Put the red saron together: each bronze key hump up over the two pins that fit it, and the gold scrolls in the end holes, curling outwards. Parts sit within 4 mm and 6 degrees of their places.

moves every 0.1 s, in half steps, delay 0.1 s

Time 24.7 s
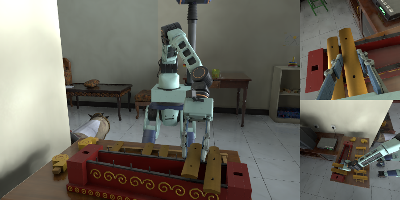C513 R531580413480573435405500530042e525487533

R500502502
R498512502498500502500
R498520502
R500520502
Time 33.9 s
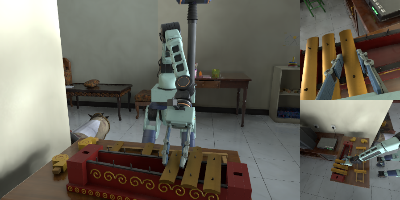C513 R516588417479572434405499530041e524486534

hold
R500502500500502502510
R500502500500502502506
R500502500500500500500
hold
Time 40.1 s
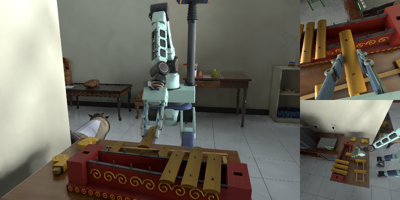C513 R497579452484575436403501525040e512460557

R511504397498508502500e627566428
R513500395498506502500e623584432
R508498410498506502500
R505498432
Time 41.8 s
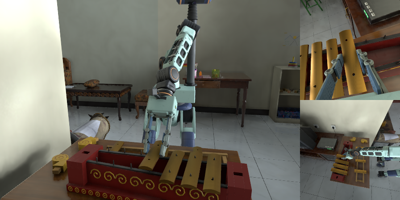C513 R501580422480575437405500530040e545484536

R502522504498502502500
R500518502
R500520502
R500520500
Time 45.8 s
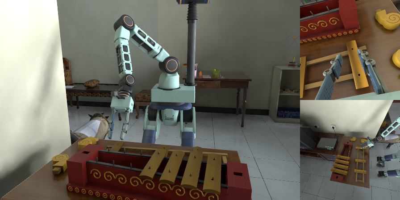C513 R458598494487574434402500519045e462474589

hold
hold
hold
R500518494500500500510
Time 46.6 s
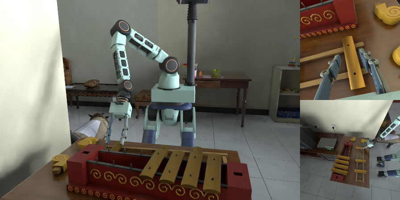C513 R457605494487574434402500519055e457480588

R500530500
R500518500
hold
hold
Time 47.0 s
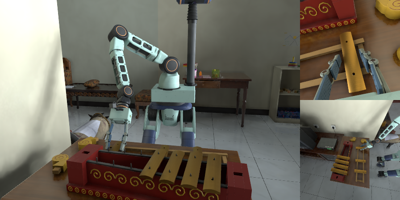C513 R457612494487574434402500519055e454486586

hold
hold
R500500500502500500462
hold
hold
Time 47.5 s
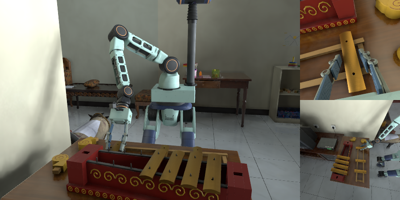C513 R457612494487575435402500519049e454486585

hold
hold
hold
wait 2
R500466500
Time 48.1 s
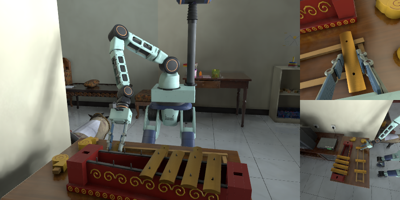C513 R457612494487575435402500519039e454486585

R500428500e537438520
R502398496498500500500e553416526
R506390490e563416525
R513392471e572422509
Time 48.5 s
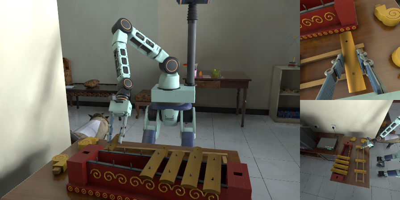C513 R457599494487575435402500519039e461475588

R522406453
R533434428498504500500
R540460410498506500500
R546484400500506502500
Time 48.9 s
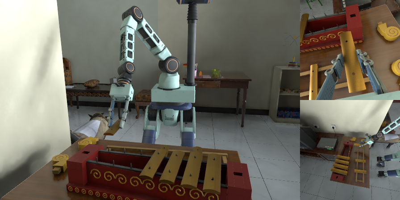C513 R461580484487575435402500520039e477461585

R546494400500506502500
R546500402498506502500
R544502402498506502500
R544504400498506500500
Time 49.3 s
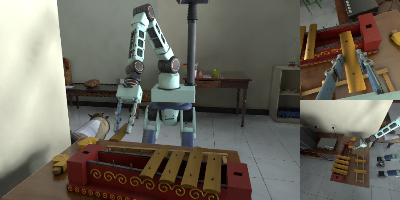C513 R471578462484575436403500525039e493461565

R544502400498506500500
R542502404498506502500
R540500408498506502500
R535500422
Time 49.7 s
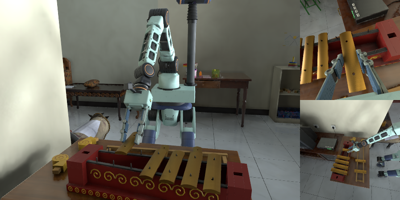C513 R480579440481575436404500529039e514469547

R523498441498504502500
R511498468
hold
hold
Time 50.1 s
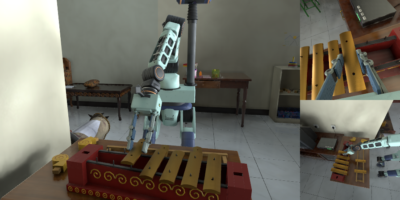C513 R487579426479575437405500531039e529478538

hold
hold
hold
R498510502500500502500
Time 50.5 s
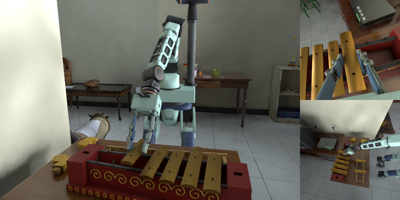C513 R486579426479574436405500531039e528478538

R498522504
R500526504
R500520502
R500522502
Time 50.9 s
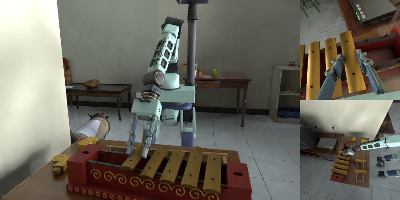C513 R486584427479574437405499531039e527480537

R500524502
R500514502
hold
hold
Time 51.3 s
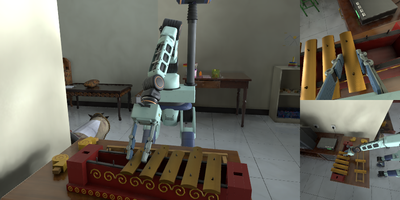C513 R486588427478574436405499531039e525482536

R500502500500500500510
R500502500500500500505
hold
hold
hold
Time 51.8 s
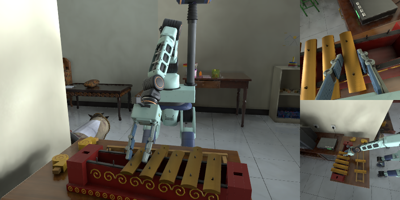C513 R486588427478574436405499531044e525482536

hold
R505478516
R513454533
R530446549500498500500
R547462556
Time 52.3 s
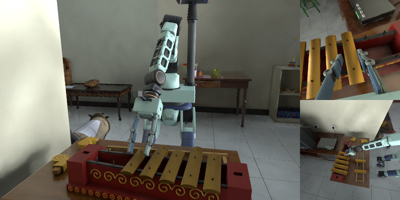C513 R488582432479574436405499531044e526477539

R565480559502496500500
R579496561502494500500
R579510563
R579518563500496500500
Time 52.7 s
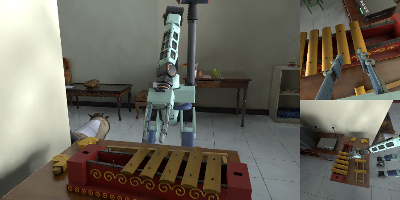C513 R503578444481574436404499528044e530466549

R581522562500494500500
R577526561502494498500e515486517
R579532559502494498500e521492511
R579536559e518498505
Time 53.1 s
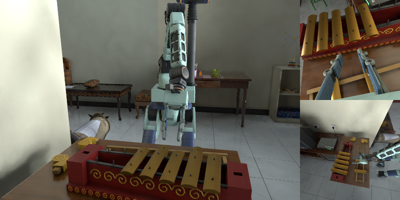C513 R520583458483574435403499524044e532461554

R573538557500496500500e518504499
R573542559502494500500
R571544557
R566542551500496498500e515516481
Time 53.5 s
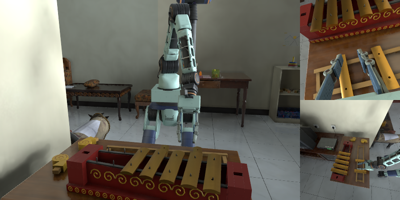C513 R536592470486574435402499521044e536462555

R556538544500496498500e503518478
R539528532e501516482
R523516517
R508506506
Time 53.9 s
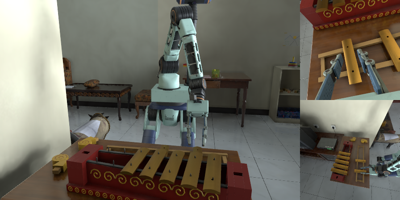C513 R547599479487574434402500519044e538465550

hold
hold
R499524488500498500510
R501548480e488544456
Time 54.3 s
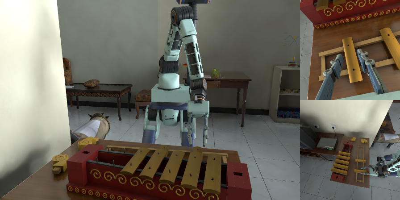C513 R547600479487574434402500519045e539466550

R501556484500500500500e480550453
R500546494e482542463
R500526500
hold
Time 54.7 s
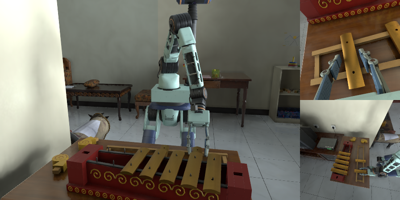C513 R547611476487574434402500519054e536475541

hold
hold
R500500500500500500462
hold
hold
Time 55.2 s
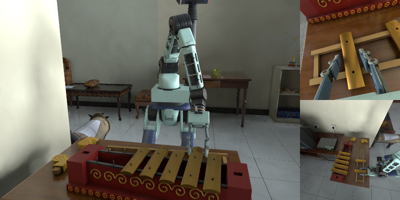C513 R547611476487574434402500518054e536476540

hold
hold
hold
hold
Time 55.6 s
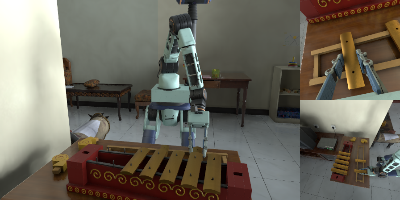C513 R547611476487574434402500518038e536476540

hold
R500466500
R498432498
R492402492
R481396487
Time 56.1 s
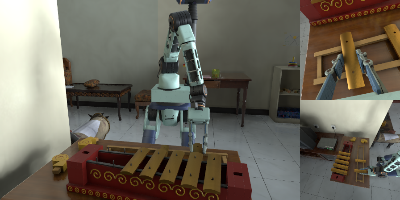C513 R547604476488575435402500518038e535470545

R459402474498502500500
R436422463498504500500
R422444451498504500500
R412460446498506502500
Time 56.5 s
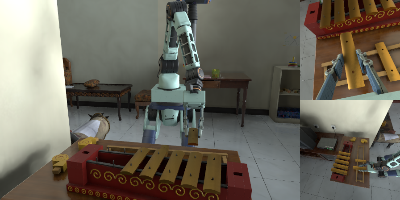C513 R539585471487575435402500519038e532458559

R408474446
R408484446498504500500
R406490446498506500500
R407494444
